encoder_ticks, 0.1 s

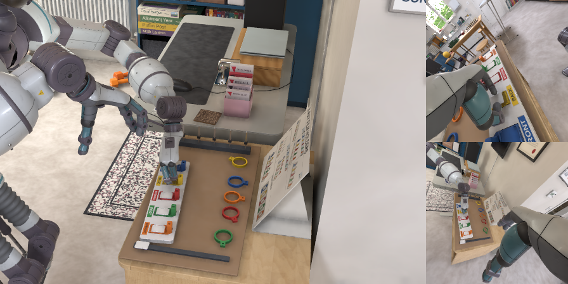R joints 83 91 -29 130 111 -74 -1, 477 -341 524, 0 0 -100, 72 70 0, 119, tips 21 -14 152, 30 130 154, 6 130 155. L joints 73 57 -76 113 -101 47 138, 564 150 39, 12 5 -99, -4 100 4, 13, tips 25 -34 133, 26 -80 136, 9 -55 81. Torso joints 467. Camera 739 -1412 1230, -2 84 -55, 100 4 3
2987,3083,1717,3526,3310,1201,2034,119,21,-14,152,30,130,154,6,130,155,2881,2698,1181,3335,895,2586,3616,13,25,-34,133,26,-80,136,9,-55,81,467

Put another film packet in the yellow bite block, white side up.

2986,3083,1717,3526,3310,1201,2034,119,21,-14,152,30,130,154,6,130,155,2879,2697,1181,3333,892,2585,3616,0,25,-38,132,27,-76,134,9,-55,81,467
